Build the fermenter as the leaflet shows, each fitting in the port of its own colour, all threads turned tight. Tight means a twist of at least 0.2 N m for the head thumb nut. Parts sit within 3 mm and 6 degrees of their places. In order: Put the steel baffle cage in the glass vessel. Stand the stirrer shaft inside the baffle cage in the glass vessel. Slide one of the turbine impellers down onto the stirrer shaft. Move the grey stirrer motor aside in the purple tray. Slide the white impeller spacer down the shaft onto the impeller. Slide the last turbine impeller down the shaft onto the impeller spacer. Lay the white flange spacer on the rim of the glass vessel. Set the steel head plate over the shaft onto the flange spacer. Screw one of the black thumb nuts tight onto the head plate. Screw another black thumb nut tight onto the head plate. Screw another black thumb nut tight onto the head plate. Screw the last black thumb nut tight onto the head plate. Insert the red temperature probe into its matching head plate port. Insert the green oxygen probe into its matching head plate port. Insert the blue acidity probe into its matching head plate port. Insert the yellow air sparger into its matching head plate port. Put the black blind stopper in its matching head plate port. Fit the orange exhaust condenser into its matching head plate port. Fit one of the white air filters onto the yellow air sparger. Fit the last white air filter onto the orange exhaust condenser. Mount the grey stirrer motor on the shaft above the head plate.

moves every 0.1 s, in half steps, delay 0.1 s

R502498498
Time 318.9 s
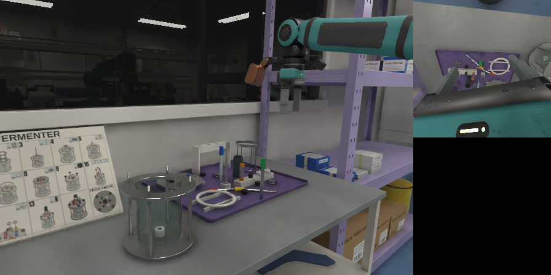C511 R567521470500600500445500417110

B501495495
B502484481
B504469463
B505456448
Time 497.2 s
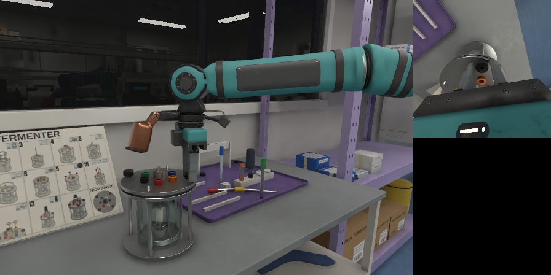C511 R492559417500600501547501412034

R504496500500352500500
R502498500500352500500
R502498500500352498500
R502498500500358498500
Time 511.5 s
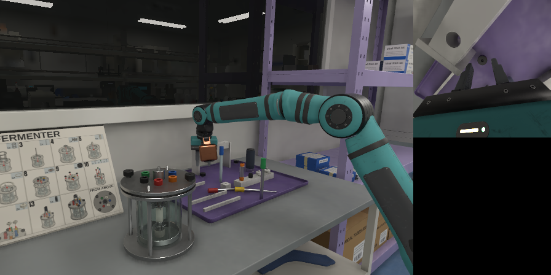C511 R498589550498598517599500511040

hold
hold
R502500498
R502514498
R500530498500498500500
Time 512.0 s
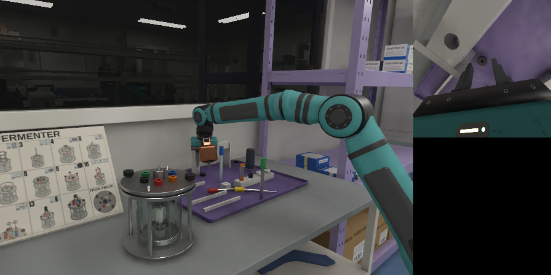C511 R499590550498598517599500511040

R500544500
R500548500
R500540500
R502530498
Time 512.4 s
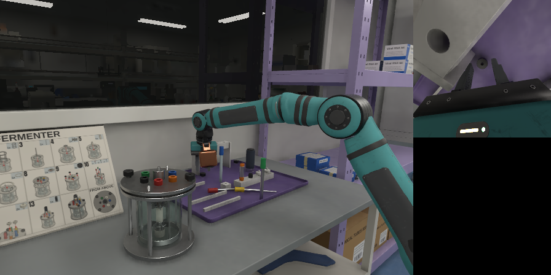C511 R498596550498598517599500512040

R502518498
hold
hold
hold
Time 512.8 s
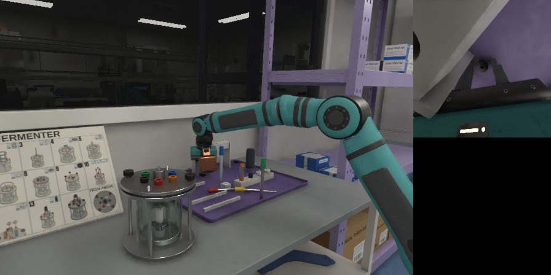C511 R498600550498598517599500512040

hold
R502496500500500500460
hold
hold
hold
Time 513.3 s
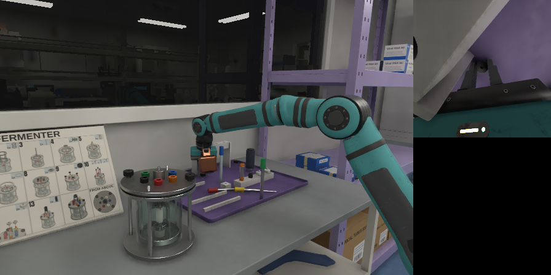C511 R498600550498598517599500512024

R502494496
R499476482
R494456462
R486434429
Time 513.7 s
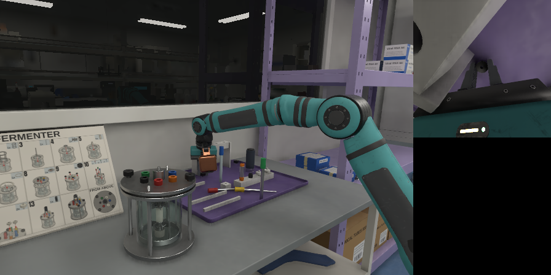C511 R498599549498598517599500512024

R480424397
R474420371
R472422359
R469424354
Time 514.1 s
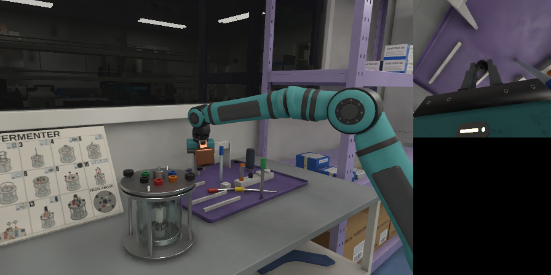C511 R494588533498598518599500512024

R471428349
R471430349
R471430347
R471432349
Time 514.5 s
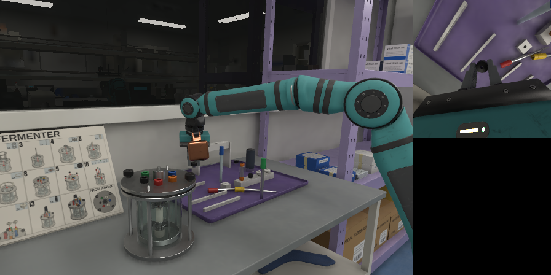C511 R489576509498598518599500512024

R471434349
R471432349
R471432347
R469432348
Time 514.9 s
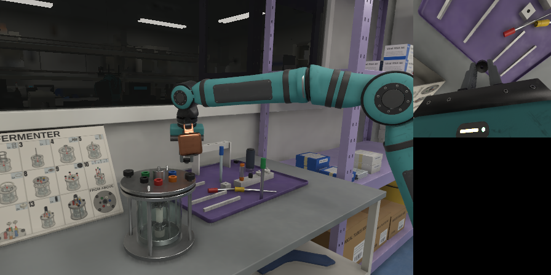C511 R484566484498598518599500512024

R471434347
R471440349
R471444353
R474456367
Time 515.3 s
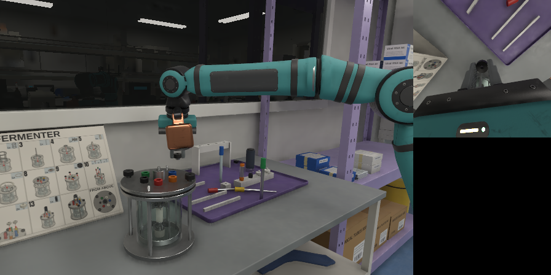C511 R479556460498598518599500512024

R477470387
R485488417
R491502444
R496506470
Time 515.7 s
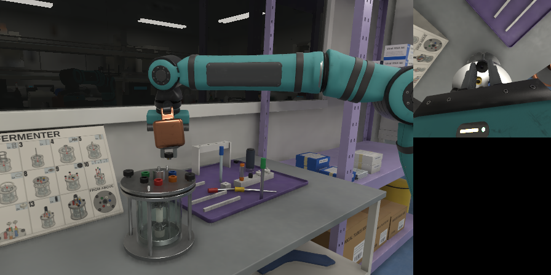C511 R475552442498598518599500512024

hold
hold
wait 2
R502500498
R502504498
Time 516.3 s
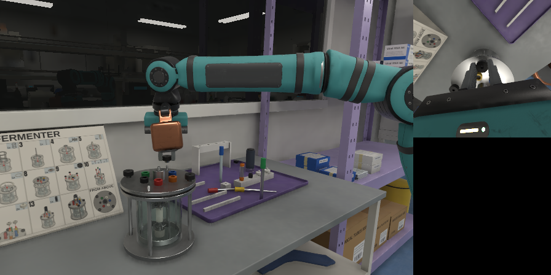C511 R475553439498598517599500512024

R502506498
R504508500
R504510500
R504510500
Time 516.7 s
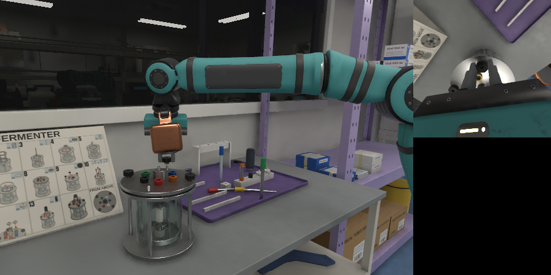C511 R475554439498598517599500512024

R502510500
R502510500
R502510500
R502510500500502500500
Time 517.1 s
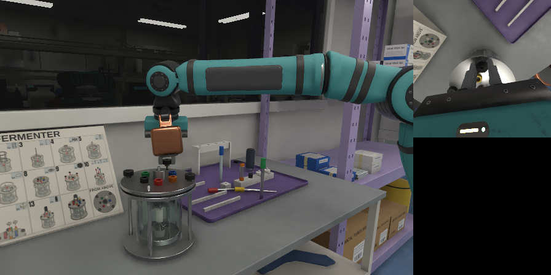C511 R475555439498598518599500512024

R502498500500500500500
hold
hold
hold
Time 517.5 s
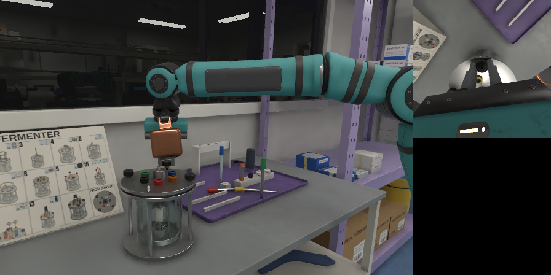C511 R475556439498598518599500511024

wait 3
R502498498
R502500498498502500500
R502502498
R502504498
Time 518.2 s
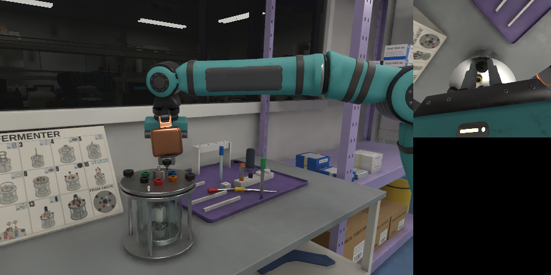C511 R475556439498598518599500511024

hold
hold
hold
R504500498500500500510
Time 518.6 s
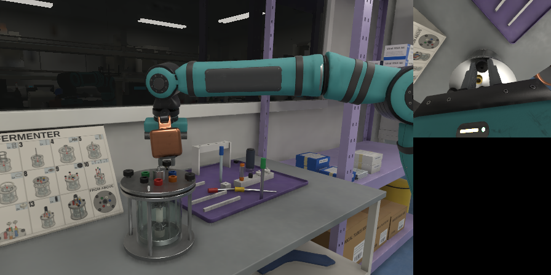C511 R475556439498598517599500511024

hold
hold
hold
R502496502500500500503
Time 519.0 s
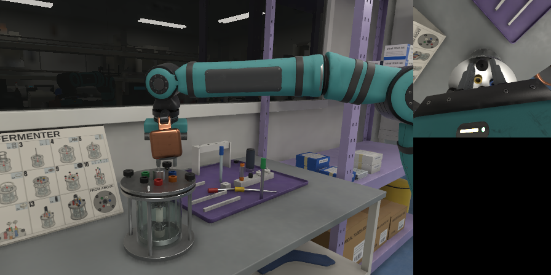C511 R475557439498598518599500511034

R502488500496492500500
R502476500490482499504
R502478500482468497500
R502492500476458495500
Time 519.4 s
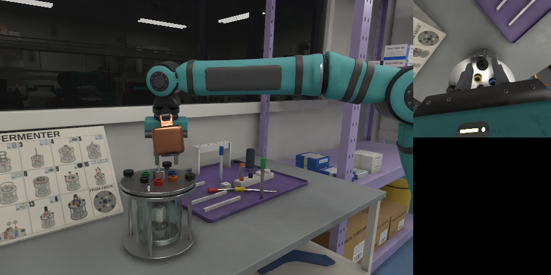C511 R475555439498599514599500516041

R502508500476458493500
R504516498480468495500
R504514498488480497500
hold
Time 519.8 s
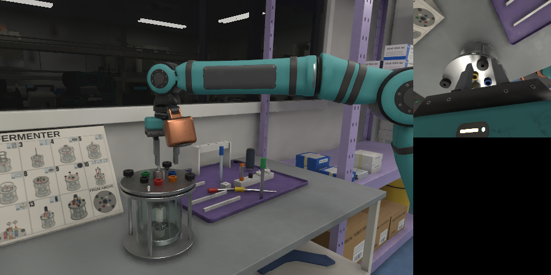C511 R475556439499600502593500537041

hold
hold
hold
R502496500500500500460
hold
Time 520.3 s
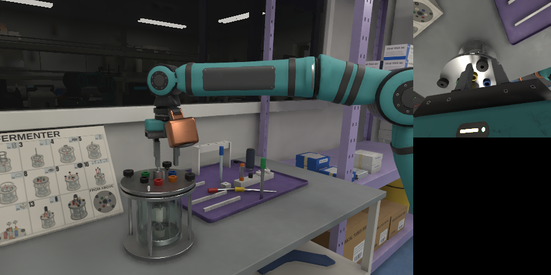C511 R475557439500600500592500539041

hold
hold
R502498500500510500500
R502498500500550500500
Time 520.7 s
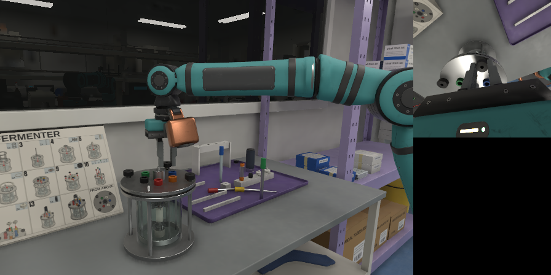C511 R475557439500600500592500539023

R502500500500594500500
R502500500500626500500
R502500500500640500500
R502500500500644500500
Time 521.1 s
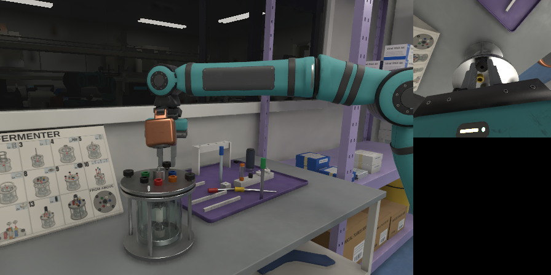C511 R475557439500600500599500490023

R502500500500646500500
R502500500500646500500
R502500500500646500500
R504500500500646500500
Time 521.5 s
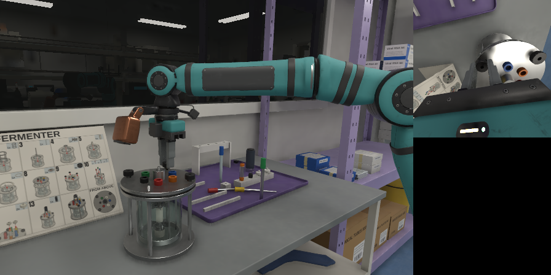C511 R475557439500600500560500420023

R504500500500646500500
R504500500500646500500
R504500498500646500500
R504500498500646500500
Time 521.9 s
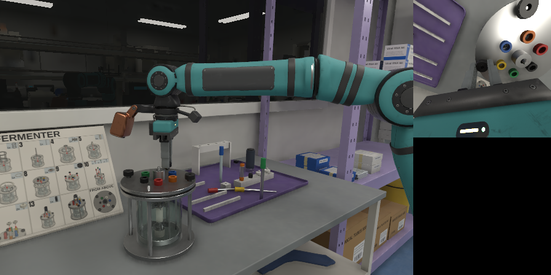C511 R475557439500600500483500402023

R504500498500644500500
R504500498500644500500
R502500498500646500500
R502500498500646500500
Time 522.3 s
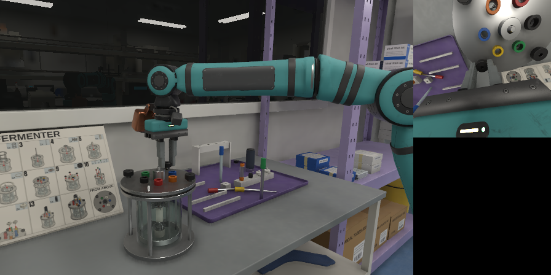C511 R475557439500600500416500445023

R502500498500646500500
R502500498500646500500
R502500498500646500500
R502502498500646500500
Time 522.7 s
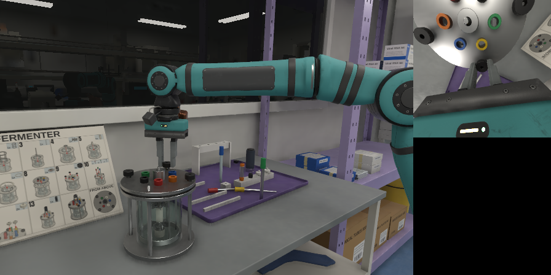C511 R475557439500600500403500525023

R502502498500646500500
R502502498498646500500
R502502498498646502500
R502502498498640502500
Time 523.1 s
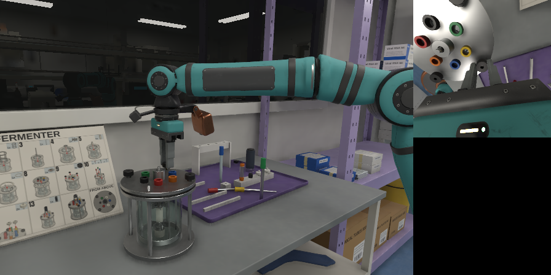C511 R475558439500600500452500588023

R502502498498604500500
R502500498498560500500
hold
hold
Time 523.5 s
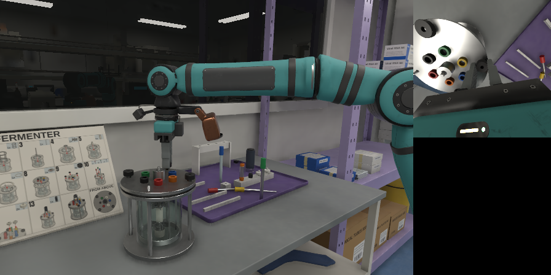C511 R475558439500600500505500600023

hold
hold
R502496500500500500500
hold
hold
hold
R504496500500500500500
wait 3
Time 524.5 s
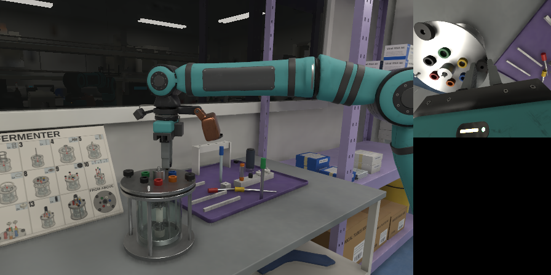C511 R475558439500600500508500600023

R502500500500492500511
R502502500500478500500
R502502500500440500500
R502500500500402500500
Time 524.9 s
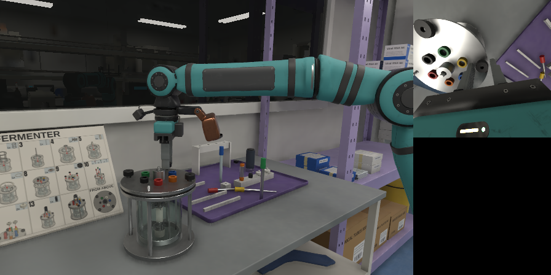C511 R475558439500600500501500600034

R502498500500374500500
R502496500500362500500
R502496498500360500500
R504496498500358500500
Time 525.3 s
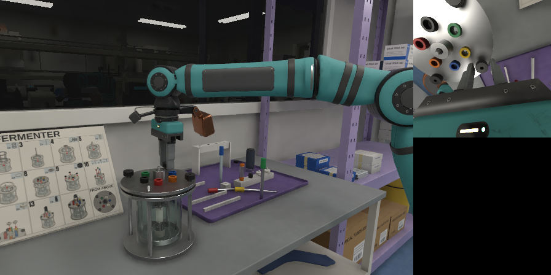C511 R475558439500600500437500578034

R504498498500358500500
R504498500500358502500
R502496500500358502500
R502496500500358502500
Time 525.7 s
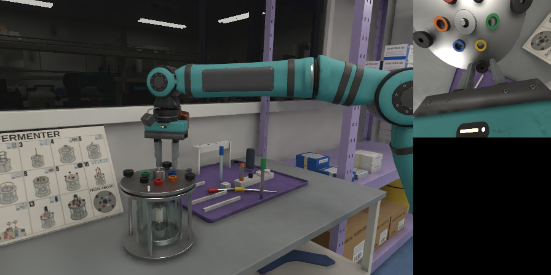C511 R475558439500600500400500509034

R504496500500358502500
R504498500500358500500
R504496500500358500500
R502496500500358500500
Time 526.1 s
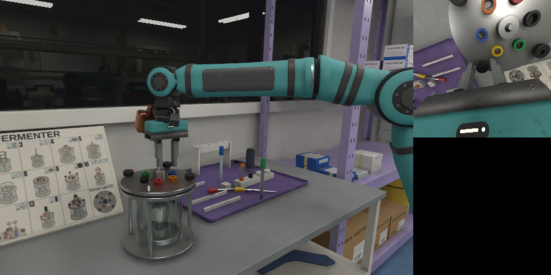C511 R475558439500600500424500435034

R502496500500356502500
R502496500500356502500
R504496500500358502500
R504498500500358500500
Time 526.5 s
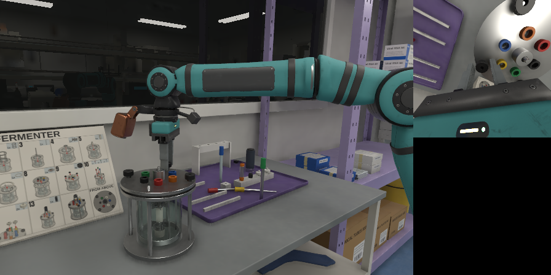C511 R475558439500600500495500400034

R504498500500358500500
R502498500500358500500
R502496500500358500500
R502496500500358500500
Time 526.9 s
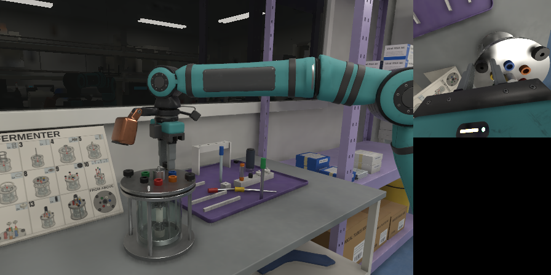C511 R475558439500600501569501427034

R502496500500358500500
R502496500500358498500
R502498500500358498500
R502498500500358498500
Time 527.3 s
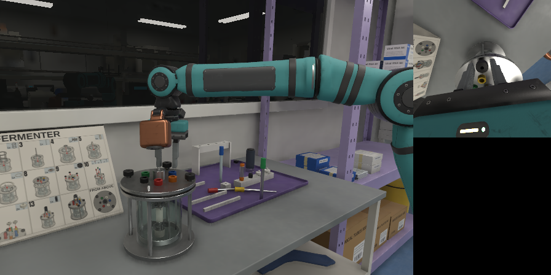C511 R475558439499600500600501499034

R504498500500358500500
R504496500500358500500
R504496500500374500500
R502496500500408500500
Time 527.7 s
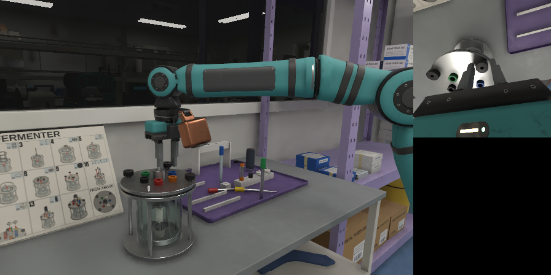C511 R475558439499600500570501571034

R502498500500450500466
R502498500502486500500
R504496500502526500500
R504496500500574500500
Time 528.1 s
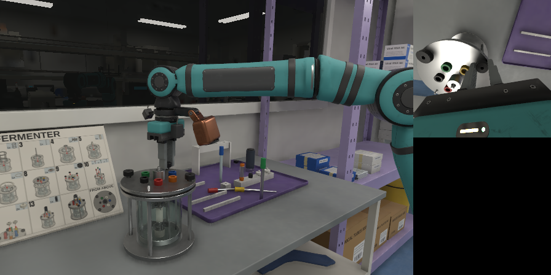C511 R475558439500600500547500588024

R504496500500614500500
R504498500500636500500
R504498500500644500500
R504498500500646500500
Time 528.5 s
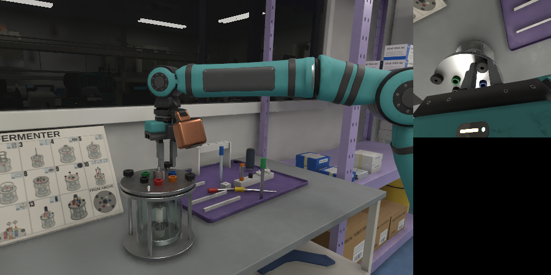C511 R475558439500600500589500545024

R502498500500646500500
R502498500500648500500
R502498500500648500500
R502498500498648500500
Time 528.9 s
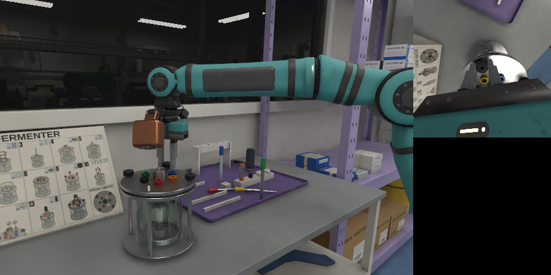C511 R475558439500600500594500465024

R502498500498646500500
R502498500500646500500
R502498500500648500500
R502498500500648502500
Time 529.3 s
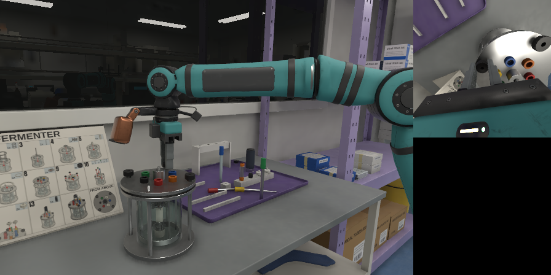C511 R475558439500600500537500407024

R502498500500648502500
R502498500500648502500
R502498500500648502500
R502498500500646502500
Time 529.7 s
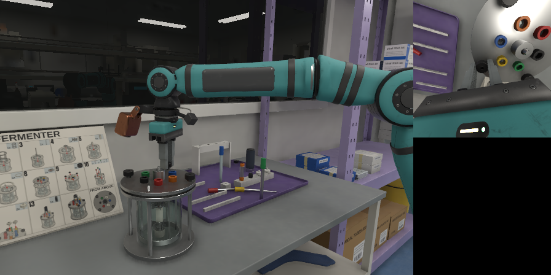C511 R475558439500600500456500410024

R502498500500646502500
R502498500500646500500
R502498500500648500500
R502498500500648500500
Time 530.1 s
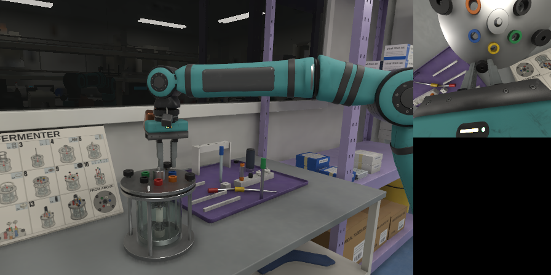C511 R475558439500600500404500472024

R502498500500648500500
R502498500500648500500
R502498500500648500500
R502498500500646500500
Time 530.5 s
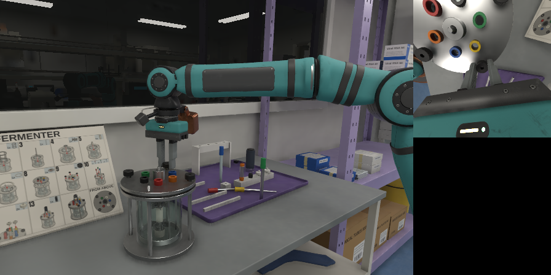C511 R475558439500600500415500552024

R504498500500646500500
R504498500500646500500
R504498500500626500500
R504498500500584500500
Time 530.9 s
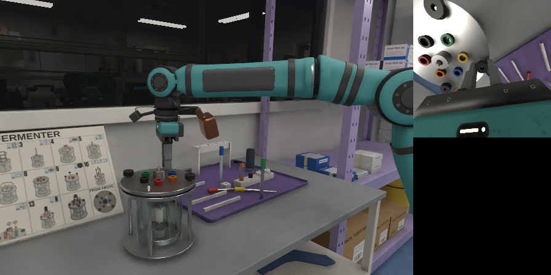C511 R475558439500600500480500598024

hold
hold
hold
hold
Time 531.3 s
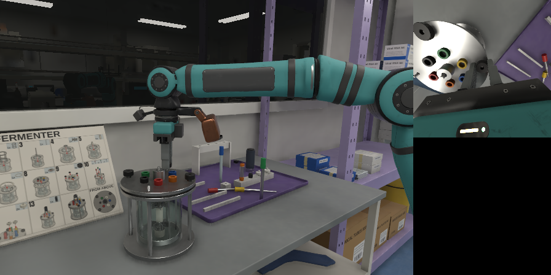C511 R475558439500600500507500600024

R502496500500492500510
R502496500500478500500
R502496500500440500500
R502496500500402500500
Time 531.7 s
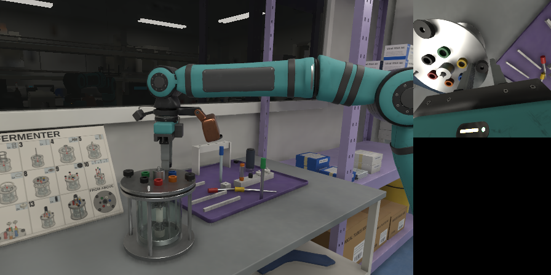C511 R475558439500600500501500600034

R504496500500376500500
R504496500500364500500
R504496500502360502500
R502496500502358502500
